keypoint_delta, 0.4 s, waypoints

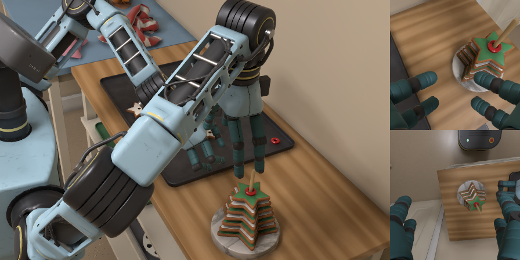R 85 542 671, 0 100 0, -37 0 93, 112, tips 19 -66 131, 19 66 131, -19 66 131, -19 -66 131. L 81 752 872, 63 78 -4, -5 -1 -100, 41, tips 19 29 113, 19 -28 113, -19 -28 113, -19 28 113. Base. Camera 912, 2 61 79, 100 -4 0

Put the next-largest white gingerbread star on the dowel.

R500500500499499501499500501 L428541624512503545472503549t500500500i500500500m500500500r500500500 B500500500
